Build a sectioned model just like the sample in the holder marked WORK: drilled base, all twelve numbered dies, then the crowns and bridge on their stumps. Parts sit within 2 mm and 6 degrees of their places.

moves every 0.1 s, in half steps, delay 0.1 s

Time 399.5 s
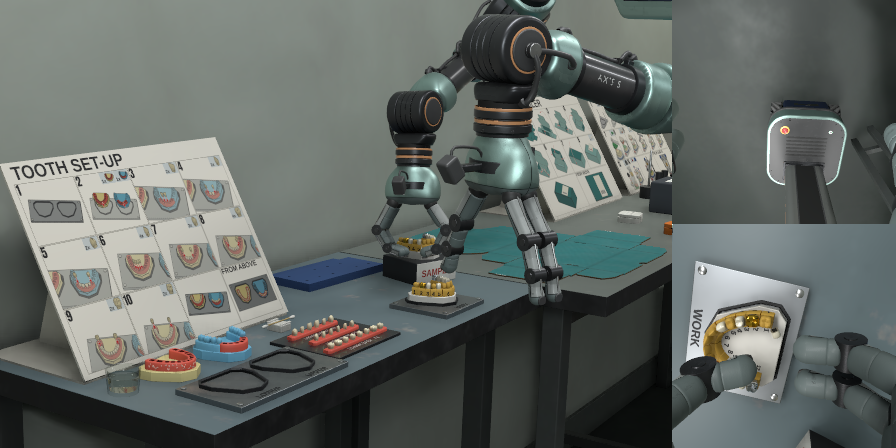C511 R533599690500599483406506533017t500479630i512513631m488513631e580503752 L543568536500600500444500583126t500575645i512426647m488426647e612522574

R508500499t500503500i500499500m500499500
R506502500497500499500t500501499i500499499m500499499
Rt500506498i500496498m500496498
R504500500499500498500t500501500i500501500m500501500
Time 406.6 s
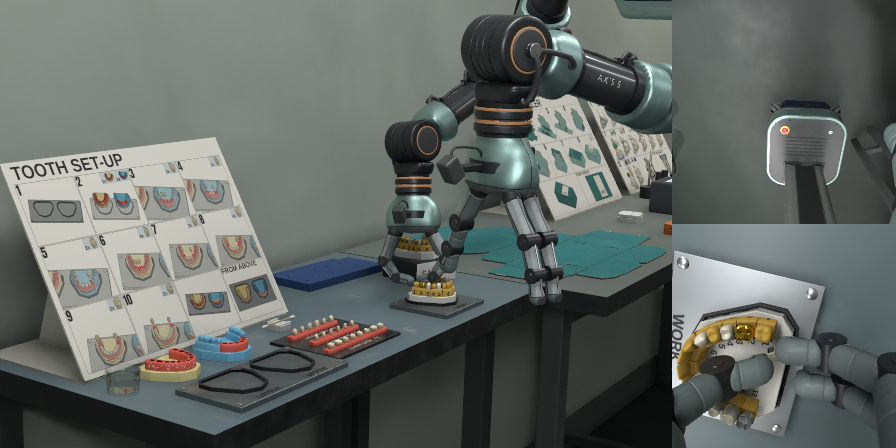C511 R533609690502598481406509532006t500485630i512503630m488512630e585512746 L543568536500600500444500583126t500575645i512426647m488426647e611522574

R475486518511492500500
R464494524522486500500
R458504531528482500500
R454512532532480501500
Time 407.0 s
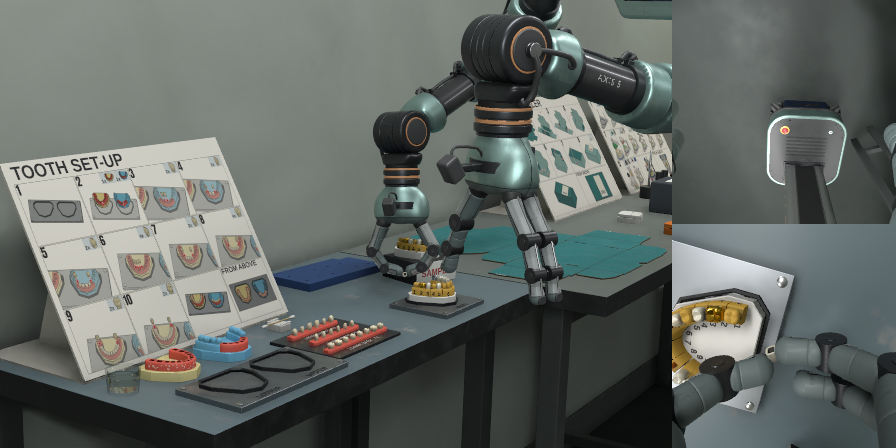C511 R527607695503600492403505525006t500485630i512503630m488512630e581514743 L543568536500600500444500583126t500575645i512426647m488426647e611522574

R456518531533480503500
R461524527530482501500
R470526522524486502500
R478522515518488502500
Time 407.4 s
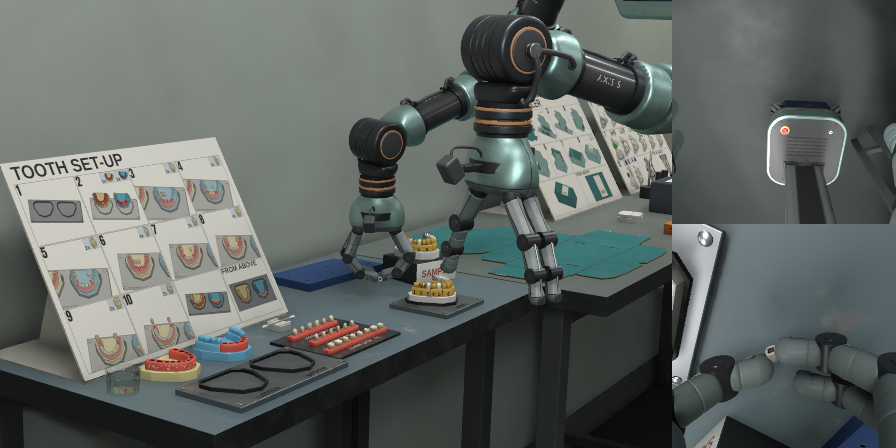C511 R517612702503599514401501513006t500485630i512503630m488512630e578524731 L543568536500600500444500583126t500575645i512426647m488426647e612522574

R486516509511492500500
R494512507
R499510503503500501500
R502506499
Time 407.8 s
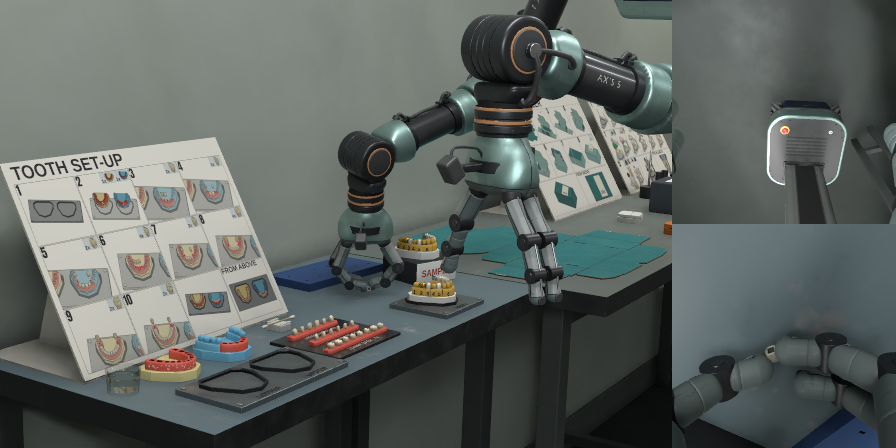C511 R514616705502598521400501508006t500485630i512503630m488512630e578526727 L543568536500600500444500583126t500575645i512426647m488426647e612522574

R504502499
R502500499
hold
R502498499
